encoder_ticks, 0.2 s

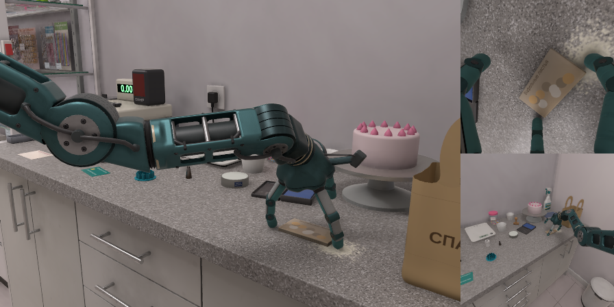R joints 0 51 44 47 -51 124, 747 96 30, 28 24 -93, -71 -60 -37, 137, tips 0 -77 153, 66 38 152, -67 39 153. Torso joints 692. Camera 467 -578 332, 17 95 -24, 98 -18 0
2049,2629,2549,2582,1467,3463,137,0,-77,153,66,38,152,-67,39,153,692

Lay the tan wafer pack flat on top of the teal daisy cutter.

2048,2634,2540,2585,1472,3458,141,0,-78,153,68,39,152,-70,41,152,692
